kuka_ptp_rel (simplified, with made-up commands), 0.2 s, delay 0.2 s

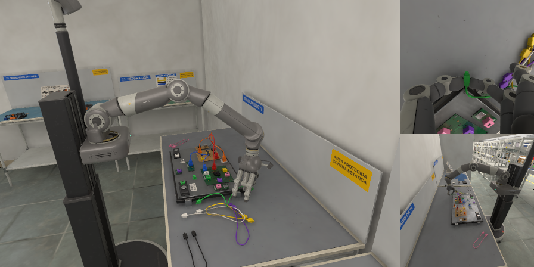R joints 7 70 -19 59 -7 68 97, 709 -232 41, -12 -12 -99, -72 -67 17, 7, tips 0 -17 158, 30 95 176, 0 13 160, -30 98 175. Torso joints 883. Base. Camera 302 -1188 739, 18 92 -36, 98 -21 -6

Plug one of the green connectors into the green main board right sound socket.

PTP_REL {A1 0.55, A2 3.46, A3 -0.31, A4 -4.90, A5 -1.37, A6 4.87, A7 -0.95}
GRIP(0.0)
